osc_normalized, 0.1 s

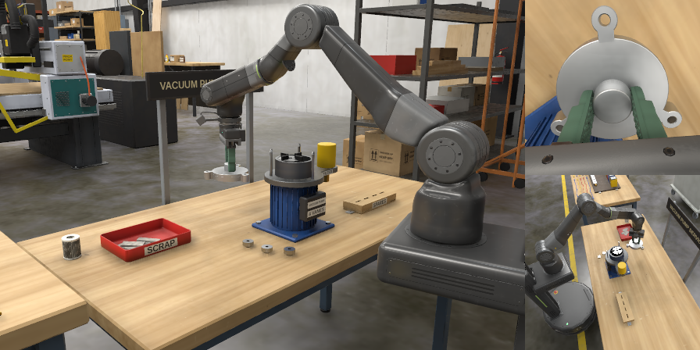R 720 -141 173, 0 0 -100, 70 -71 0, 35. Base. Camera -97 1036 514, 50 -83 -25, -86 -51 0

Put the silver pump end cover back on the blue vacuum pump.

[-0.045, -0.009, 0.141, 0.000, 0.000, 0.000, 0.57, 0.000, 0.000, 0.000]
